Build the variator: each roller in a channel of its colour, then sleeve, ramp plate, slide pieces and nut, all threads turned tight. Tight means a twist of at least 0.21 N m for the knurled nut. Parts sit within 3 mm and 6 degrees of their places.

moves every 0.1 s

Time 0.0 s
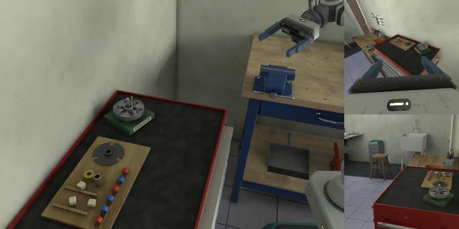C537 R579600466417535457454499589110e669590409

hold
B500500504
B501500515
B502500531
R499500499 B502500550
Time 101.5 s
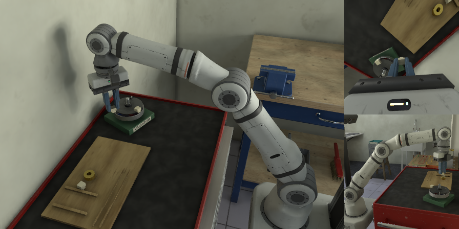C537 R454643447500600500410500456018e540610422

R515497551501527500500
R515500551500527500500
R515503550500528500500
R514508547500526500500
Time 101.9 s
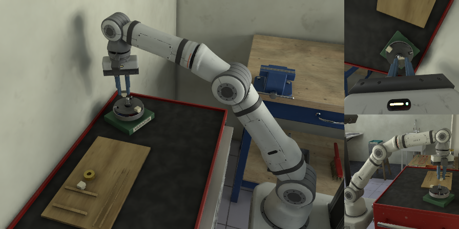C537 R461643468500600500400500496018e542611431

R512513542501523500500
R508516530501517499500
R505517517500510500500
R502512507500504500500
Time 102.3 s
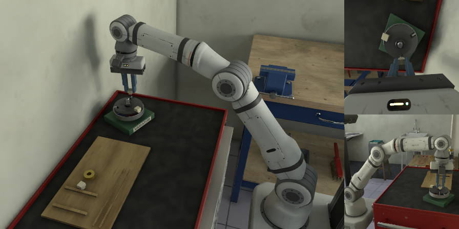C537 R464650479500600500401500517018e543612436

R501504502
R500501500
hold
hold
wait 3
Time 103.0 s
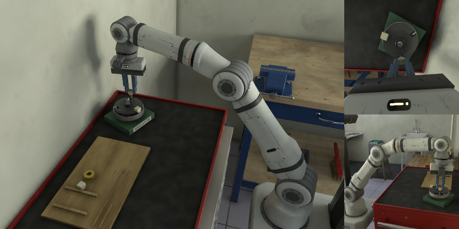C537 R464651480500600500401500517018e544612436

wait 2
R500503500
R500507500
R500508501
R500507500
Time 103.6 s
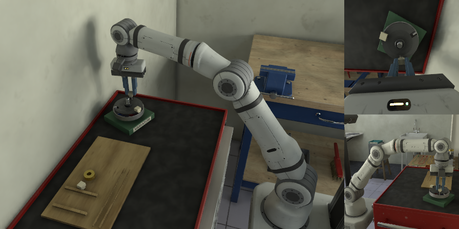C537 R464653480500600500401500517018e544612436

R501505500
R502503499
R502502500
R501503500
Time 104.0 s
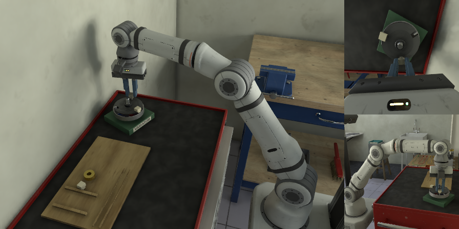C537 R464655480500600500401500517018e545611436

R501505500
R500505500
R500503500
hold
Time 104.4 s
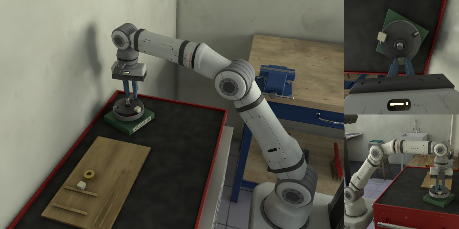C537 R464657480500600500401500517018e545611436

hold
hold
R500500500500500500510
R500500500500500500506
hold
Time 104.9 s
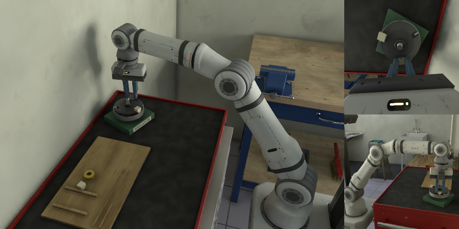C537 R464657480500600500401500517024e545611436

hold
R500498500
R500493500
R500487498500499500500
